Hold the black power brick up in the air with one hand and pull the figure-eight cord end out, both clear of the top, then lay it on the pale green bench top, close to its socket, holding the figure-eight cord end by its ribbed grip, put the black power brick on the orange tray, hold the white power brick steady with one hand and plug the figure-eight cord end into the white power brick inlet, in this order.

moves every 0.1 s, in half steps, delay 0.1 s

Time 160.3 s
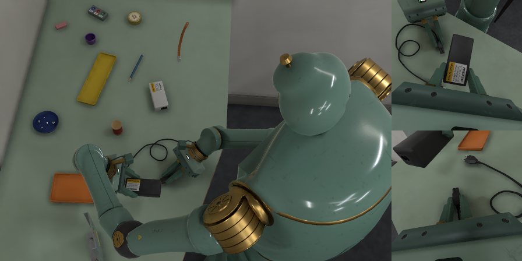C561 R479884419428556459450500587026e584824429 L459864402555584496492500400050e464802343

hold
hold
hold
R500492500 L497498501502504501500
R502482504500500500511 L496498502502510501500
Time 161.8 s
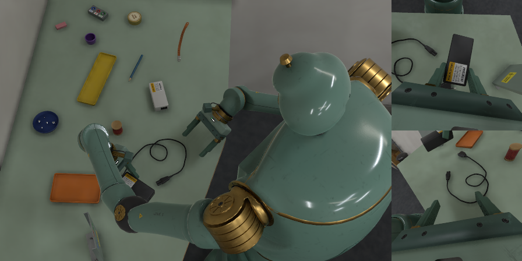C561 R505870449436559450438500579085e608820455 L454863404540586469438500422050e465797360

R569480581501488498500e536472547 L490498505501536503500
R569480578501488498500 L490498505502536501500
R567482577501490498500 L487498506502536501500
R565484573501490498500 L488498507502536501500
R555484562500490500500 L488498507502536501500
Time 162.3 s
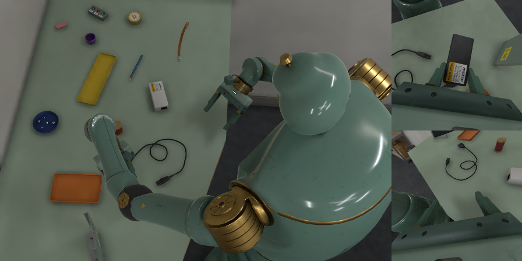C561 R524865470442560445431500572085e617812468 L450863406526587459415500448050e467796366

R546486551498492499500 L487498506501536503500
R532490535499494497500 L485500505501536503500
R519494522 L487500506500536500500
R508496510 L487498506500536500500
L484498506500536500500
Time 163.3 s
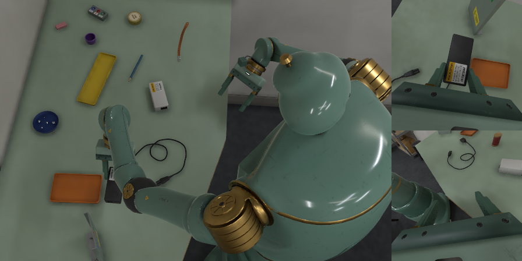C561 R533862481446560441427501568085e619807473 L442864409494588452401500512050e469796369

L479500503499536502500
L479500503499536502500
L479500503499536502500
L479500503497536501500
L477500502497534501500
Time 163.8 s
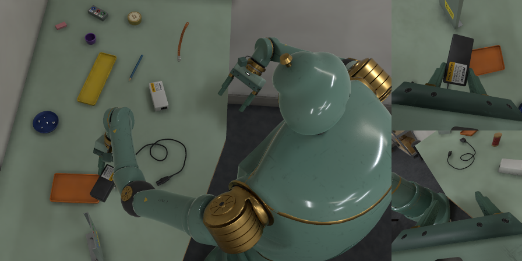C561 R533862481446560441427501568085e619807473 L435864410476587457413500549050e467796366

L476500501498536503500
L476500501498536503500
L476502501498536503500
L473500501499536502500
L472500499499536502500
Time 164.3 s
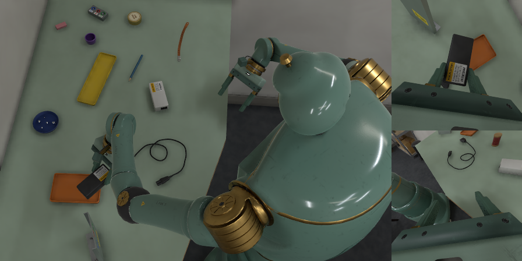C561 R533862481446560441427501568085e619807473 L429865411463586465432500573050e465796362

L472500499500536504500
L474502500500536504500
L472500499498534503500
L474500500498532503500
L478500500500528504500
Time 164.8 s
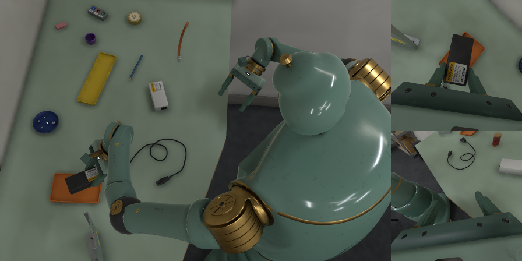C561 R533862481446560441427501568085e619807473 L421866411451585479461500592050e461795355

L482500498501520503500
L489498498499514502500
hold
hold
hold
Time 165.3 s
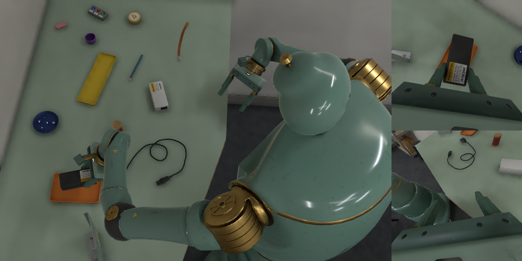C561 R533862481446560441427501568085e619807473 L417866411447584488478500598050e459794351

hold
L501498498502500501500
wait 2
L500498500
hold
L498504499499504502500
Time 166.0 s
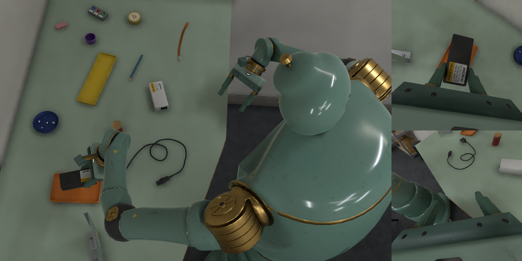C561 R533862481446560441427501568085e619807473 L418866411447584488478500597050e459794351

L494510498499508502500
L491522496500516500500
L486532496500522500500
L484538495500524500500
L486540496500524500500
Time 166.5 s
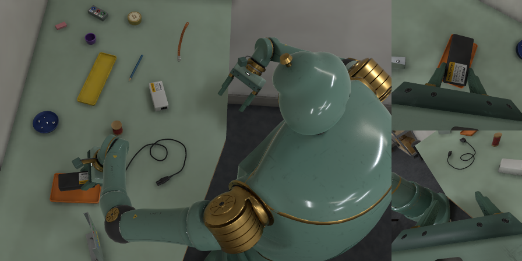C561 R533862481446560441427501568085e619807473 L415872410446584494489500599050e459794349

L491536496499520502500
L495532497499512502500
L499526497
L500516500
L502510501
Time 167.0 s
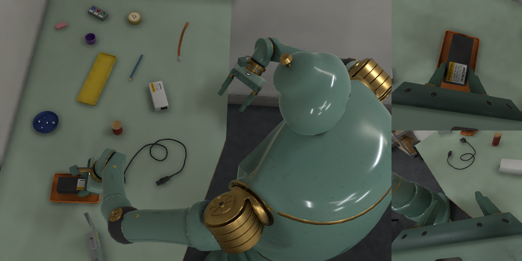C561 R533862481446560441427501568085e619807473 L413881409445584501503501600050e461797350

L501506498
L501502498
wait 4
L500498500
hold
hold
hold
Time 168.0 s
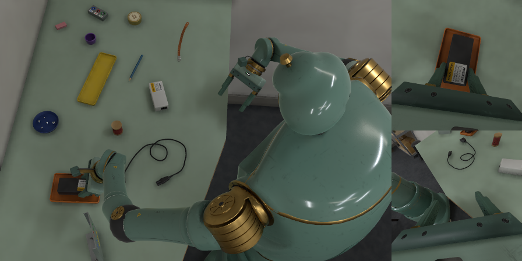C561 R533862481446560441427501568085e619807473 L413883409445584501503501600050e462797351

L500500500500500500514
hold
hold
hold
L501496498
L501490498
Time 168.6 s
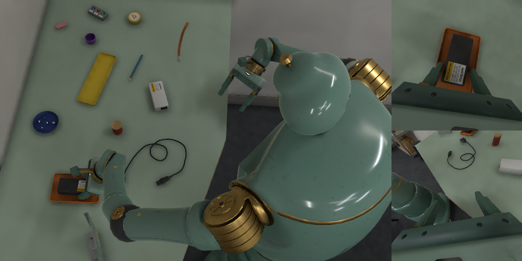C561 R533862481446560441427501568085e619807473 L413883410446584501503501600064e462797351

L503480499502502501500
L512468500503504502500
L527460503502506504484
L545462508502510508500
L566468512503516514497
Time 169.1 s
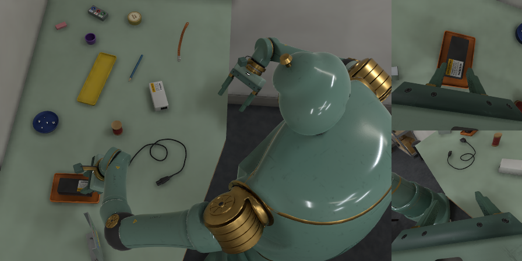C561 R533862481446560441427501568085e619807473 L417875410443582505507499600048e459795346

L584480514505520518500
L595488516506522520500
L601496518506524520500
L602498519506524520500
L602498519506524520500
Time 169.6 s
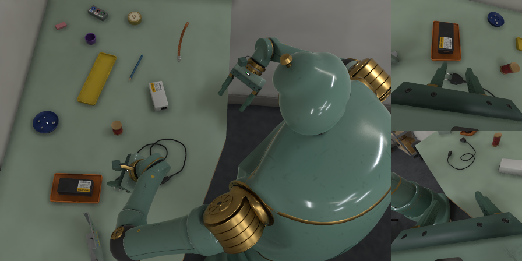C561 R533862481446560441427501568085e619807473 L444871415432570523530497595045e464802339

L598496518506522520500
L589496517505520518500e530528510
L574496515503518514500e524520511
L549498508502512511500e519514508
L529500502503506507500
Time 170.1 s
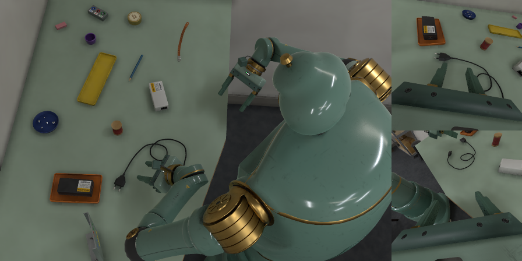C561 R533862481446560441427501568085e619807473 L464869419428559537545499589045e470808340

L513500501
hold
hold
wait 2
B500499501
B501495506
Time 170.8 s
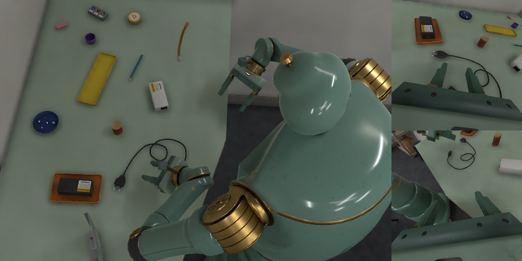C561 R533862481446560441427501568085e619807474 L467870419428557539547499588045e472809341

R502500501 B502488515
B504481524
B506475532
B507469540
B508463548
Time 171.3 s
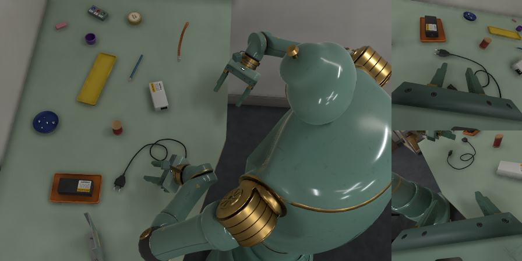C561 R529862486451560437421501562085e616807484 L468870419425557533539499592045e479809341

B510457555
B511452561
B512449566
B514446570
B514443574
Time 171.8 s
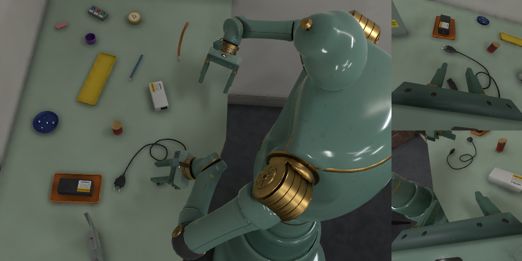C561 R516862497467560428409501542085e602807513 L473869418419557515517499599045e499809344

B514442576
B515441576
B515440577
B515441576
B515442574
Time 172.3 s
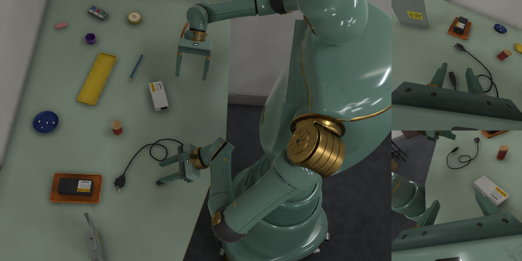C561 R497862507489560421401501514085e575807547 L478870418418557491488499599045e525809355

B514445571
B513448567
B511452562
B510457556
B509462549
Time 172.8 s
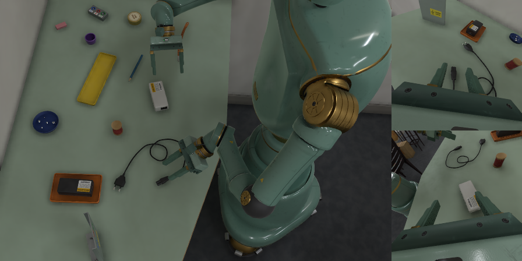C561 R476862510511560421401501486085e537807572 L483869420424557469461499592045e547809374

B507467542
B506473534
B504479526
B502486518
B501494508
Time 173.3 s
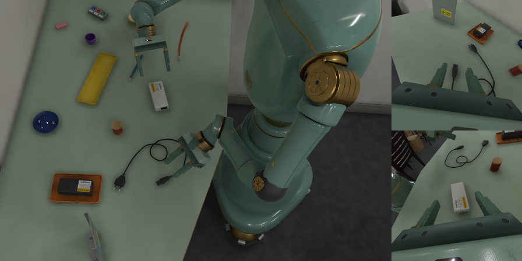C561 R467862510521560423403501474085e520807579 L484870421428557460450499587045e554809384

hold
hold
hold
hold
L496508500501500498500
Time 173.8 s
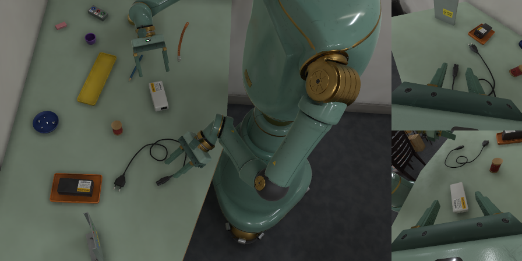C561 R467862510521560423403501474085e519807579 L485870421429557459450499587045e554809384

L492520497502500497495
L487534494500502496500
L483544494502504494497
L480546494504502493500
L483544494503502495500
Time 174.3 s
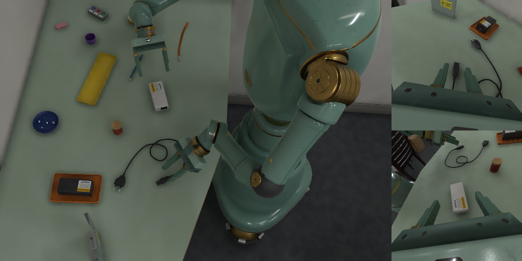C561 R467862510521560423403501474085e520807579 L480879419431561461451500587038e551809387

L491534496
L497522498501500498500
L500514500
L500508500
hold
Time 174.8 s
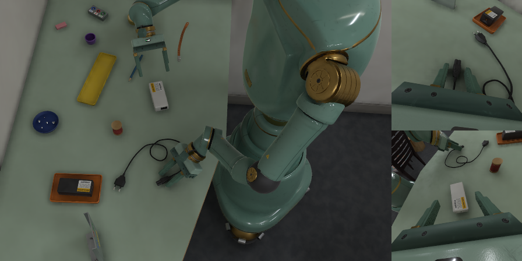C561 R467862510521560423403501474085e520807579 L479885419431562462451500587038e549810389

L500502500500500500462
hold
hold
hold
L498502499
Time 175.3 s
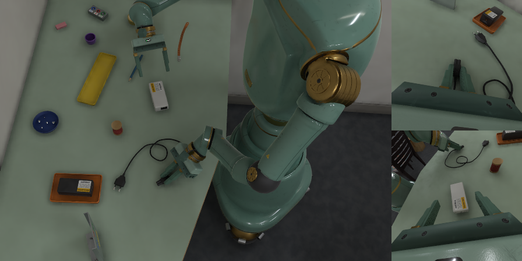C561 R467862510521560423403501474085e520807579 L479885419431562462451500587017e549810390

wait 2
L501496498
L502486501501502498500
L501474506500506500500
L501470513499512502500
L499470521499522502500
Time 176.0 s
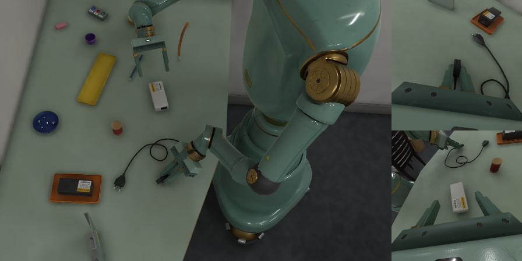C561 R467862510521560423403501474085e520807579 L479882420431562464453500588017e549809387

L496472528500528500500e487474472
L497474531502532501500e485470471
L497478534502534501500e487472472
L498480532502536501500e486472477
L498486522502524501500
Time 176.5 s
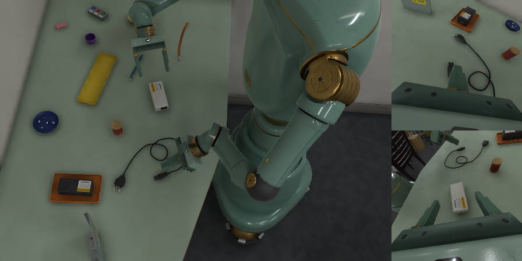C561 R467862510521560423403501474085e520807579 L478875428423562486481499598000e546801379

hold
hold
L500500500500500500540
L499502497500496500500
L502506494500492500500
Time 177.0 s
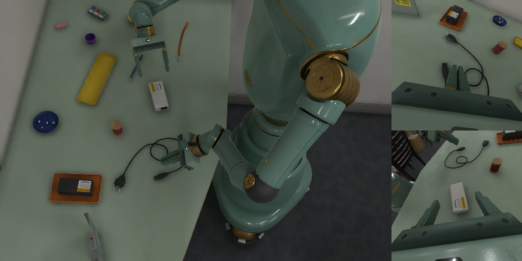C561 R467862510521560423403501474085e520807579 L478874430422561492488498599034e546801379

L501514487500486500500
L500518481498482499500
L500522478498478499500
L499526480498476499500
L499528483498480499500
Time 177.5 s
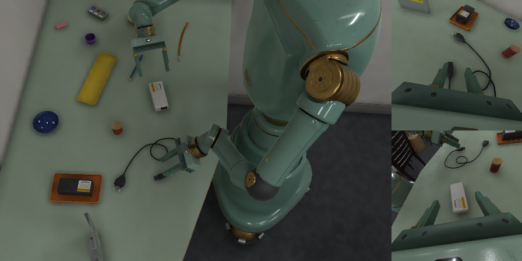C561 R467862510521560423403501474085e520807579 L478879425424562479472499596040e547805384

L499524487500486500500
L498520492
L497516498500498500500
L498512499
L500508500
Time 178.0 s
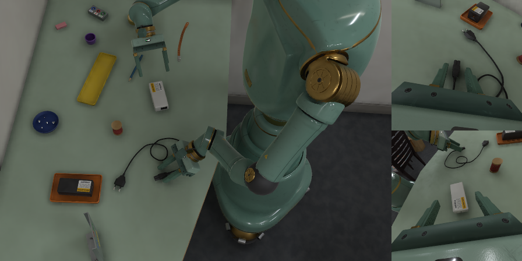C561 R467862510521561423403501474085e520807579 L477884423427562472464500593040e547808388

hold
hold
L500500500501500498460
hold
hold
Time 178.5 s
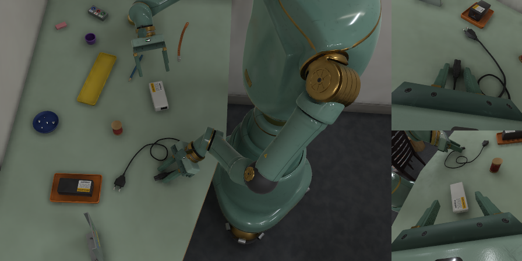C561 R467862510521560423403501474085e520807579 L477885423427562472464500593017e547808388

hold
hold
hold
L502492501
L503484502500502500500
L503476507499506502500
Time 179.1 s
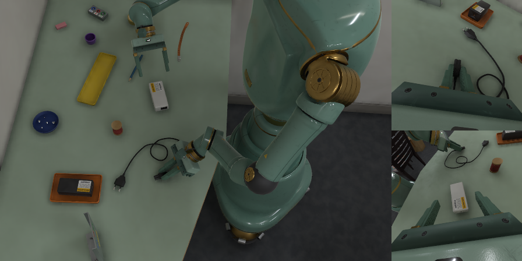C561 R467862510521560423403501474085e520807579 L477884423427563472465500594017e547808387

L501470513499512502500
L499470521502520501500
L499472528502528501500
L499474531501532503500e483470475
L500478533501534503500e482468476
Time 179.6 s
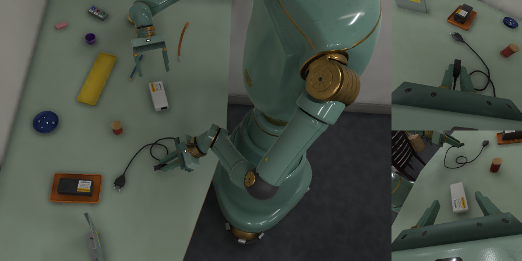C561 R467862510521560423403501474085e520807579 L477876429422561488485499599017e546802381

L499480535500536500500
L500480536500536500500
L500484536502536501500
L501488539502536501500
L500492540502536501500
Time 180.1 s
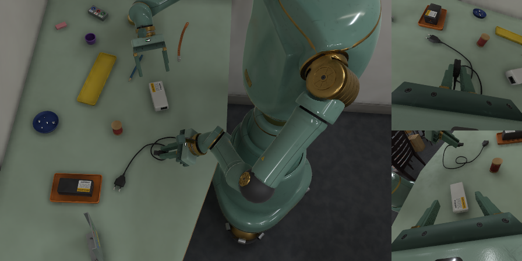C561 R467862510521560423403501474085e520807579 L477872438421561513515499599017e542796377

L502496542501536503500
L502498542501536503500
L503498543500536500500
L504498541500536500500
L503500540502536501500
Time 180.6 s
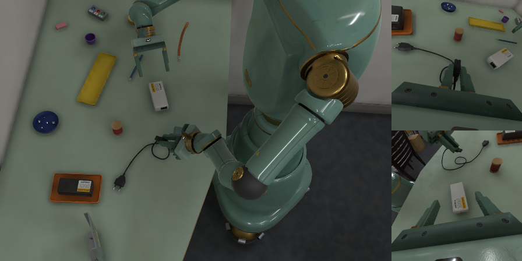C561 R467862510521560423403501474085e520807579 L478871450430560539548499588017e537791377

L504500541502536501500
L505498539500536500500
L505502537501536503500
L505506539502536501500
L507510538502534501500
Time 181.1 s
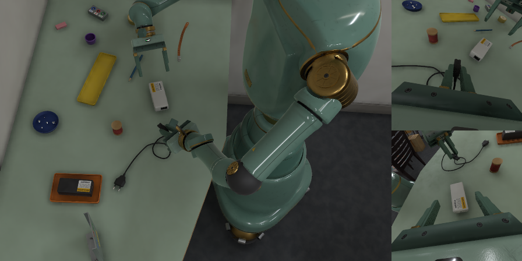C561 R467862510521560423403501474085e520807579 L479872462448558563577499564017e534791381

L506514535501534503500
L506518530499536502500
L507518526499534502500
L508516524500532500500
L508514524500528500500
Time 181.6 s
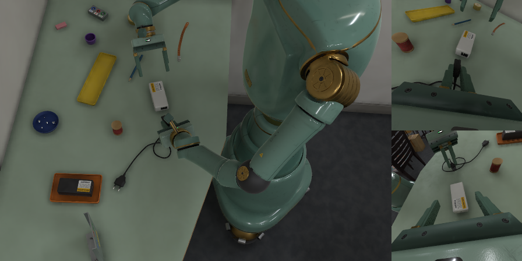C561 R467862510521561423403501474085e520807579 L480876469468558575592500539017e541803386

L505510518502520501500
L502504511502512501500
L503500507
hold
hold
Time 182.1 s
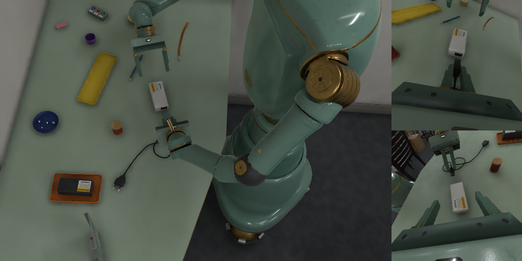C561 R467862510521560423403501474085e520807579 L481878473478557579597500526017e540806393

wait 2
R502508497 L498500506500502500500
R504520493500500500491 L497502512498504499500
R505534489 L495504518
R505548484499500502494 L496506521498502499500
R506554483 L496512521498504499500
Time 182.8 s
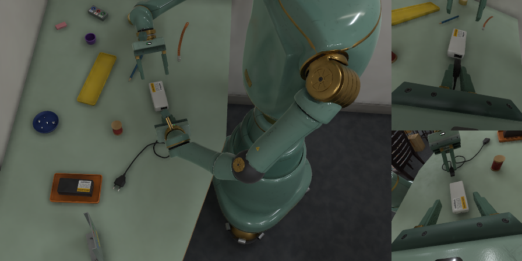C561 R468868508521560423403500474070e519809574 L480879476480558579597500524017e538806396

R509554482 L497514519
R505544484 L499516513
R505532489 L500514507
R503520495 L500510504
R502512497 L499506502
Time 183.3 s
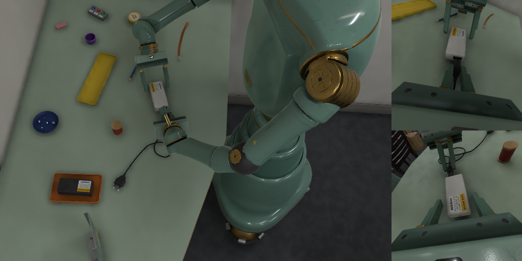C561 R469880504521560423403500474070e518812567 L480883480482558579597500522017e537808403

hold
L500500500
R500498500500500500460
R500500500500500500460
R500500500500500500460
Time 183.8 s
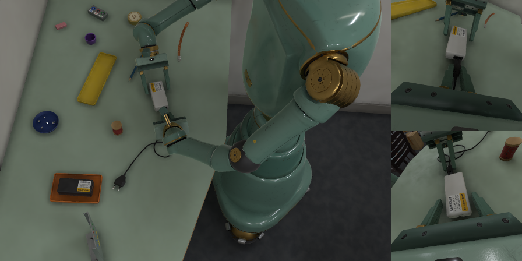C561 R469881504521560423403500474050e518812566 L480884480482558579597500522017e537808403

R500500500500500500490
R500500500500500500490
R500500500500500500490
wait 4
L499500502
L500500504502500501500
L499498509
L498498511
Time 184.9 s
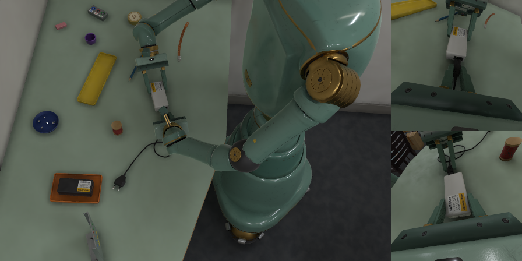C561 R469881504521560423403500474050e518812566 L479884481482558580597500523017e537808404

L498500511
L498500511
L499500509
L499498509
hold
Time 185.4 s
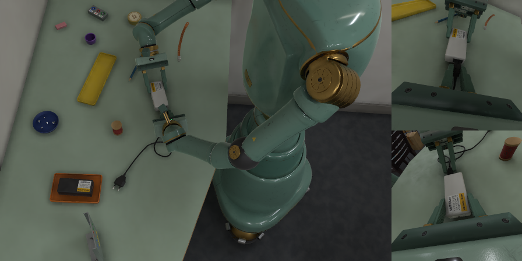C561 R469881504521560423403500474050e518812566 L479884483482558580597500523017e537808406

L500498507
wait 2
L500498507
R502500494 L499498509
R503500492 L499498513
R503500488 L498498518
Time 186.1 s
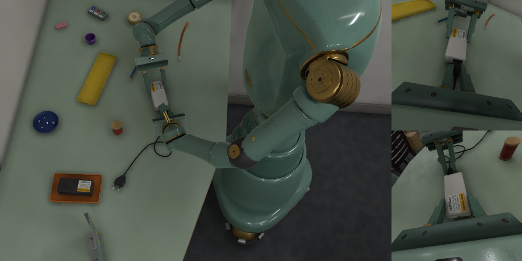C561 R469881504521560423403500474050e517812567 L479884483482558579597500523017e536808407

R504500486 L496498521
R504500483 L496498524
R506500480 L496498528
R507502478498500499500 L495498530
R508502477 L497498531
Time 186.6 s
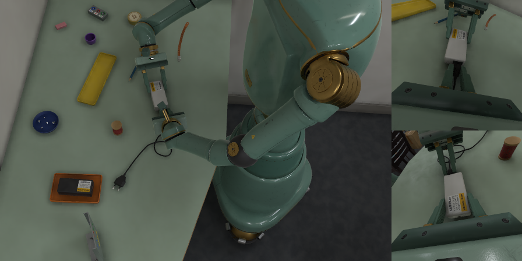C561 R469881504520561423403500474050e517812567 L478884484482559579597500523017e536808408

L497498531
R509502475 L498498529503502502500
L498498529
hold
hold
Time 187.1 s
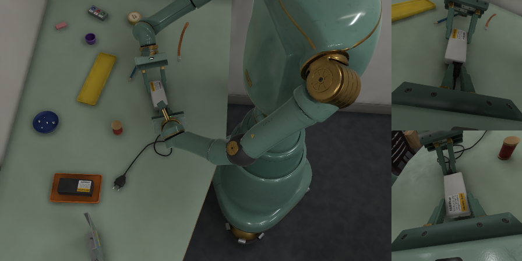C561 R469881505520561424403500475050e518812567 L478884485482559579597500522017e535808408

hold
R509502472 L497496531
L498496532
R510502470 L498496532
R510502470 L500494529
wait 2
